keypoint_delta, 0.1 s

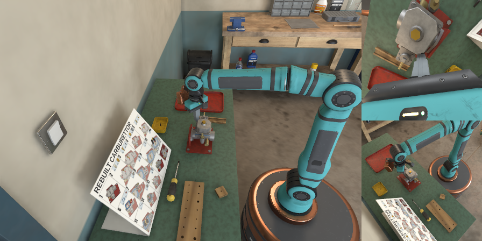R 49 749 854, 2 100 -3, -80 0 -60, 0. Camera 871, -3 66 75, 100 4 0

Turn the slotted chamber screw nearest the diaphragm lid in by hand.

R501501499501500498502500498
